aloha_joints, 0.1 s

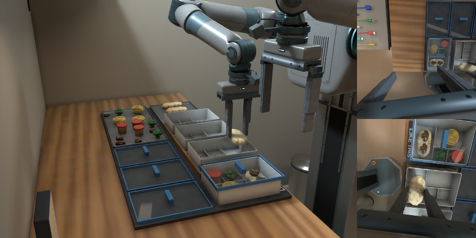R joints 102 8 -106 110 -84 73 21, 473 60 951, 0 0 -100, 98 -19 0, 45. L joints 107 58 -90 108 -77 101 -129, 552 349 1115, 0 0 -100, 0 -100 0, 128. Torso joints 716. Base. Camera 1098 928 1399, -40 -84 -35, -90 44 -2
[1.861, 1.005, -1.562, 1.878, -1.345, 1.762, -2.245, 1.00, 1.776, 0.132, -1.851, 1.922, -1.463, 1.270, 0.367, 0.35, 0.716, 0.000, 0.000, 0.000]

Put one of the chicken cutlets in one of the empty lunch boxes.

[1.861, 1.005, -1.562, 1.879, -1.345, 1.762, -2.244, 1.00, 1.766, 0.119, -1.851, 1.913, -1.475, 1.264, 0.336, 0.34, 0.716, 0.000, 0.000, 0.001]
